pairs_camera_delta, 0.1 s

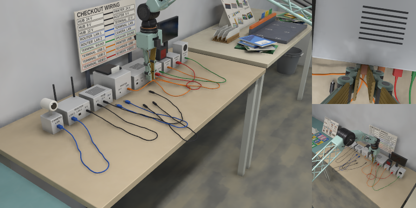R -30 -152 1811, 2 89 46, 59 -38 71, 15. Base. Camera 1567, -1 -88 -47

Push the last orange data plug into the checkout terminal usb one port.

position x=-7 y=-2 z=+4 rotation rx=+0.5 ry=-0.2 rz=+0.6 grip=-15 | base forward=+0 left=+0 turn_left=+0.0
